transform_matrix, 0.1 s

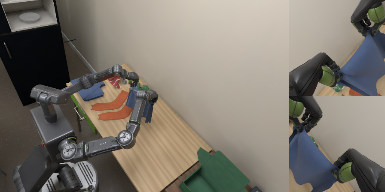R 666 -139 1163, 22 0 -97, 92 34 21, 3, tips 17 32 124, 22 50 125, 2 50 127, -13 47 121, -28 49 109. L 658 46 1165, 23 1 -97, -93 29 -22, 1, tips 19 -33 123, 21 -50 125, 5 -47 126, -13 -47 121, -28 -49 109. Base. Camera -66 -804 2217, 49 49 -72, 79 -59 14
right matrix: -0.336 0.915 0.222 0.666 0.939 0.345 0.000 -0.139 -0.077 0.209 -0.975 1.163; gripper: 0.003; thumb: 0.017 0.032 0.124; index: 0.022 0.050 0.125; middle: 0.002 0.050 0.127; ring: -0.013 0.047 0.121; little: -0.028 0.049 0.109
left matrix: -0.280 -0.933 0.227 0.658 -0.957 0.289 0.009 0.046 -0.074 -0.215 -0.974 1.165; gripper: 0.001; thumb: 0.019 -0.033 0.123; index: 0.021 -0.050 0.125; middle: 0.005 -0.047 0.126; ring: -0.013 -0.047 0.121; little: -0.028 -0.049 0.109
base: 0.000 0.000 0.000

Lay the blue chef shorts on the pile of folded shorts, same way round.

right matrix: -0.336 0.915 0.223 0.666 0.939 0.344 -0.001 -0.139 -0.078 0.209 -0.975 1.164; gripper: 0.000; thumb: 0.020 0.069 0.106; index: 0.018 0.027 0.113; middle: 0.005 0.037 0.119
left matrix: -0.280 -0.933 0.228 0.658 -0.957 0.290 0.009 0.046 -0.074 -0.216 -0.974 1.165; gripper: 0.000; thumb: 0.020 -0.068 0.107; index: 0.018 -0.026 0.113; middle: 0.005 -0.036 0.119
base: -0.005 0.062 0.001
